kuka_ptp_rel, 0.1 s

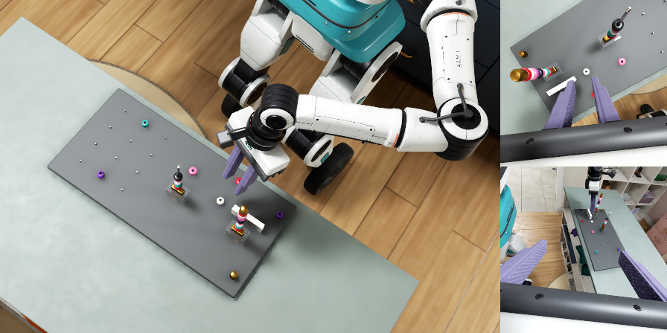R joints 80 91 -47 103 -36 88 -54, 365 -299 387, 21 80 -57, 98 -18 10, 128. L joints 96 43 -96 100 -96 78 45, 531 190 120, 23 -5 -97, -21 -98 0, 30. Torso joints 356. Camera 961 460 1344, -35 -20 -91, -69 72 11

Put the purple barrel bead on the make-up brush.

L: PTP_REL {A1 -0.42, A2 2.92, A3 -0.56, A4 4.11, A5 -3.75, A6 -1.14, A7 5.01}
L: GRIP(27.6)
